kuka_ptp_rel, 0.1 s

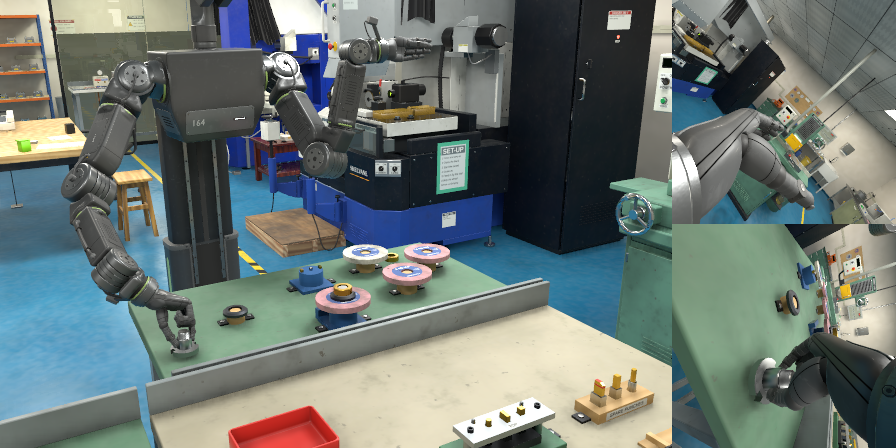R joints 28 35 -30 53 93 -64 -131, 537 -292 884, 45 9 -89, -19 98 0, 15, tips 13 19 105, 15 57 106, 5 37 56, -8 34 51, -18 33 46. L joints 40 0 24 139 -62 -74 85, 374 497 1451, 72 69 0, 69 -72 -2, 81, tips 13 10 103, 18 -89 104, 3 -90 105, -11 -90 102, -24 -88 86. Torso joints 915. Base. Camera 1716 -663 1498, -80 52 -30, 55 84 -2

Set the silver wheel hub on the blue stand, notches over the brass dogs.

R: PTP_REL {A1 -1.88, A2 1.19, A3 -1.30, A4 6.29, A5 -1.63, A6 2.79, A7 5.42}
R: GRIP(0.5)
R: SET_thumb({thumb_x 1.2, thumb_y 0.2, thumb_z -0.8})
